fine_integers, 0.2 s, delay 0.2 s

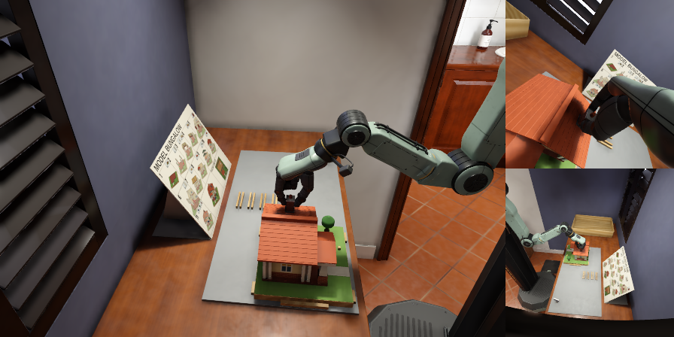R 569 177 187, 6 0 -100, 98 17 6, 5, tips 20 39 148, 21 73 150, 8 54 76, -13 51 68. Base. Camera 419 915 809, 27 -78 -57, -95 -32 -1
56888,17703,18696,19946,23691,549,492,2026,3931,14832,2106,7277,15001,824,5390,7615,-1342,5140,6767,0,0,0

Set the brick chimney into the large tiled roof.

56890,17707,18788,19946,23693,546,631,2072,3875,14833,2104,7390,15006,819,5321,7665,-1338,5101,6787,12,-3,0
